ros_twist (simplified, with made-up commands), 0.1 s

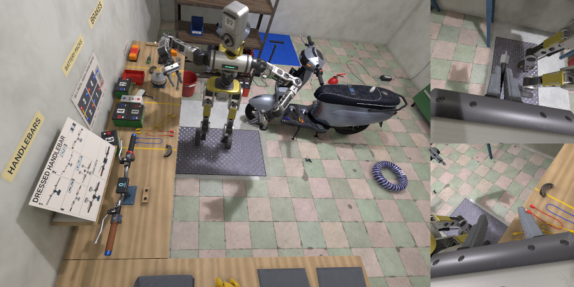R 275 -349 331, 52 49 -70, 75 -66 9, 56. L 356 219 109, 0 -71 -71, -100 0 0, 8. Base. Camera 1404 -158 1353, -55 7 -83, -5 99 12

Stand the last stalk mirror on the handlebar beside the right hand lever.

right_twist: {linear: {x: -0.150, y: -0.163, z: -0.067}, angular: {x: -0.21, y: 0.06, z: 0.31}}
right_gripper: {position: 0.053}
left_twist: {linear: {x: 0.000, y: 0.000, z: 0.000}, angular: {x: 0.00, y: 0.00, z: 0.00}}
left_gripper: {position: 0.000}
cmd_vel: {linear: {x: 0.000, y: 0.000}, angular: {z: 0.00}}
